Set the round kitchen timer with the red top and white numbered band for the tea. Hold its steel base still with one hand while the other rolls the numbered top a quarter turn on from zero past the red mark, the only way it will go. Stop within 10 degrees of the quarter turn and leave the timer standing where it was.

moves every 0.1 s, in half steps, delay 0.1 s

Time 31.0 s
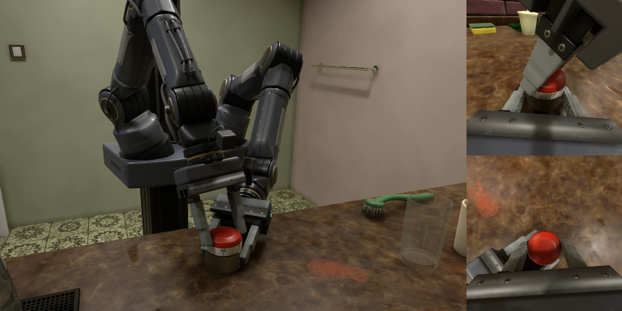C517 R500575377526590466420500440060e457471451 L498583376469534411406499533061e532505479

L500498502500500500500
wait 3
L500498502
hold
hold
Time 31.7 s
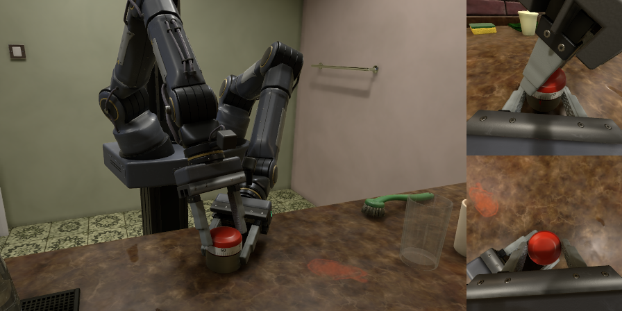C517 R500575377526590466420500440060e457471451 L499583376469534411406499533061e532505479

hold
R500496502500500500514 L498498502500500500526
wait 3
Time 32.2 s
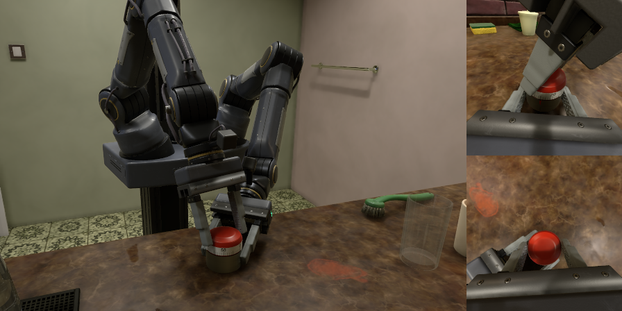C517 R500575377526590466420500440073e457471451 L499583377469534411406499533061e532505479

L500498502
hold
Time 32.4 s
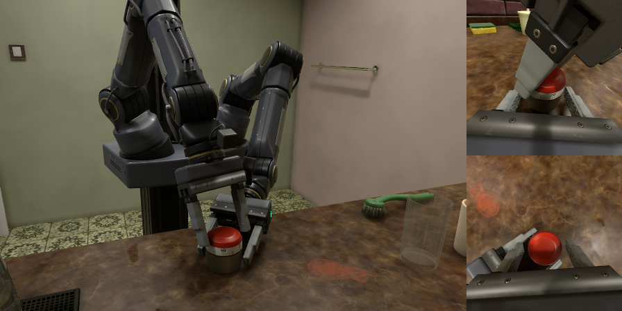C517 R500575377526591466420500440074e457471451 L498583376469534411406499533086e532505479

R498498502 L501498504
R497488504 L504494512
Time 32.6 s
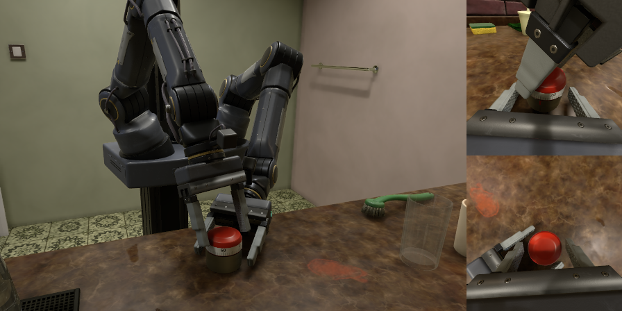C517 R500575377526591466420500440074e457471451 L499583376469534411406499533087e532505479

R495472509e504490516 L509488523
R492456515e506480533 L513478541
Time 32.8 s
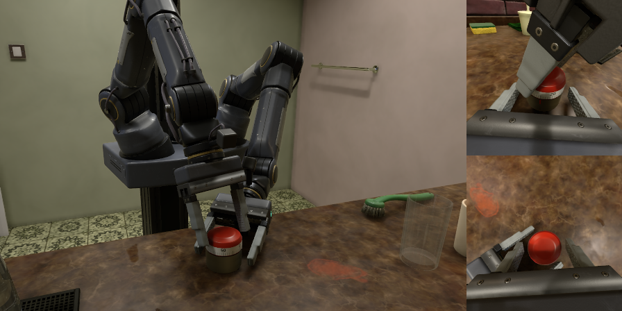C517 R499573377526591466420500440074e457470453 L499583378469534411406499533087e533503480

R486444528500500500512e500472544 L518470556
R470438546e488460560 L520464574
